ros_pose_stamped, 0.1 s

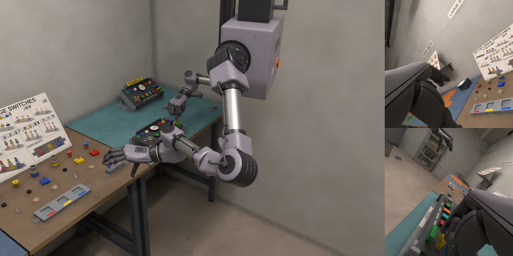R 430 -278 91, 9 32 -94, 24 91 33, 0, tips 21 44 81, 20 46 124, 5 43 75, -11 40 66, -27 37 60. L 378 374 228, 60 22 -77, -72 -26 -64, 96, tips 15 12 123, 26 -105 124, 5 -106 125, -16 -106 122, -40 -102 103. Base. Camera -228 1263 981, 30 -82 -49, -94 -35 1
right_pose: {position: {x: 0.4299, y: -0.2783, z: 0.0906}, orientation: {x: 0.128, y: 0.977, z: 0.168, w: 0.023}}
right_gripper: {position: 0.0000}
right_thumb: {thumb_x: 0.0212, thumb_y: 0.0439, thumb_z: 0.0807}
right_index: {index_x: 0.0203, index_y: 0.0458, index_z: 0.1240}
right_middle: {middle_x: 0.0050, middle_y: 0.0433, middle_z: 0.0747}
right_ring: {ring_x: -0.0113, ring_y: 0.0402, ring_z: 0.0662}
right_little: {little_x: -0.0269, little_y: 0.0371, little_z: 0.0600}
left_pose: {position: {x: 0.3777, y: 0.3736, z: 0.2275}, orientation: {x: -0.769, y: 0.541, z: -0.197, w: 0.279}}
left_gripper: {position: 0.0960}
left_thumb: {thumb_x: 0.0150, thumb_y: 0.0120, thumb_z: 0.1231}
left_index: {index_x: 0.0259, index_y: -0.1055, index_z: 0.1244}
left_middle: {middle_x: 0.0050, middle_y: -0.1062, middle_z: 0.1253}
left_ring: {ring_x: -0.0161, ring_y: -0.1063, ring_z: 0.1217}
left_little: {little_x: -0.0397, little_y: -0.1020, little_z: 0.1032}
base: {forward: 0.0000, left: 0.0000, turn_left: 0.000}

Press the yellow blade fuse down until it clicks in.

right_pose: {position: {x: 0.4404, y: -0.2810, z: 0.0909}, orientation: {x: 0.127, y: 0.977, z: 0.168, w: 0.024}}
right_thumb: {thumb_x: 0.0211, thumb_y: 0.0438, thumb_z: 0.0807}
right_index: {index_x: 0.0203, index_y: 0.0469, index_z: 0.1241}
right_middle: {middle_x: 0.0050, middle_y: 0.0435, middle_z: 0.0753}
right_ring: {ring_x: -0.0111, ring_y: 0.0395, ring_z: 0.0669}
right_little: {little_x: -0.0269, little_y: 0.0366, little_z: 0.0607}
left_pose: {position: {x: 0.3784, y: 0.3734, z: 0.2274}, orientation: {x: -0.769, y: 0.541, z: -0.197, w: 0.279}}
base: {forward: 0.0000, left: 0.0001, turn_left: 0.000}
